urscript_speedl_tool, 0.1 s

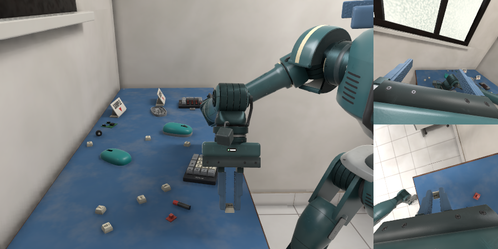R 84 370 482, -2 91 -42, -100 0 3, 18. L 197 13 365, -93 7 36, 36 -3 93, 110. Base. Camera 444, 0 38 92, 100 0 0

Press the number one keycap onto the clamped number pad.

speedl(in_tool([-0.191, 0.112, -0.152, -0.37, -0.04, 0.80]), a=5) # right
rq_move(217) # right
speedl(in_tool([0.000, 0.000, 0.000, 0.00, 0.00, 0.00]), a=5) # left
rq_move(0) # left
set_base([0.000, 0.000, 0.00])
